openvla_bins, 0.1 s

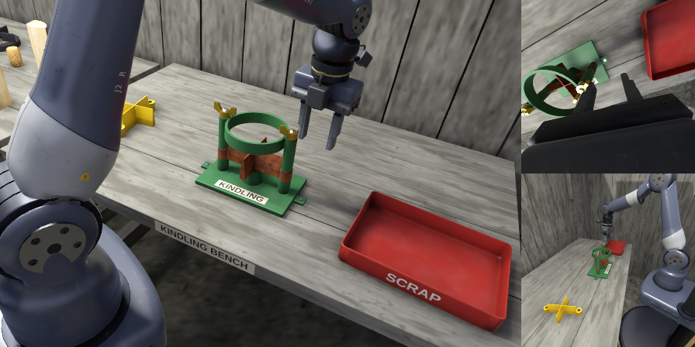R 105 -68 729, -9 79 60, 84 39 -39, 48. Base. Camera 1322, 8 -80 -60

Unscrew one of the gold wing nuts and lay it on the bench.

124 123 134 128 132 130 111 128 128 128
